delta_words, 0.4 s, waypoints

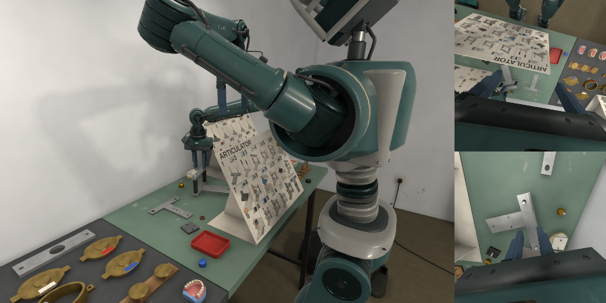R -120 394 991, 1 100 0, -97 1 25, 28. L 20 119 764, 1 100 0, -57 0 -82, 110. Base. Camera 510, 0 32 95, 100 1 0

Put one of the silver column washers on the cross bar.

R right 102 up 80 away 76 cw 9 close 3 L right 0 B500500500
